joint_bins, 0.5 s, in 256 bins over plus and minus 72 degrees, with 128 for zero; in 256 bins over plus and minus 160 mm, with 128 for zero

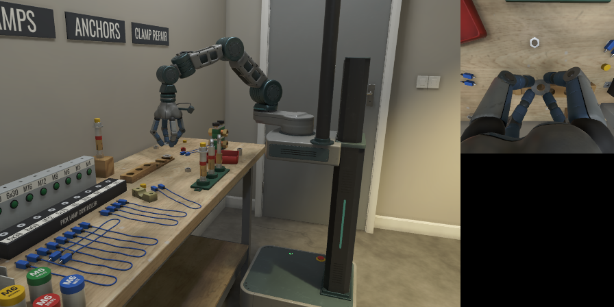R joints 18 -67 39 78 0 62 3, 523 303 119, 1 0 -100, 69 72 1, 30, tips 0 -20 156, 30 0 157, 0 30 157, -20 0 156. Torso joints 588. Base. Camera -161 1585 452, 30 -92 -26, -95 -32 1

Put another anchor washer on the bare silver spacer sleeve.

131 104 108 145 128 131 150 25 128 128 128 129 129 128 128 128 128 128 129 129 127 128 128 128
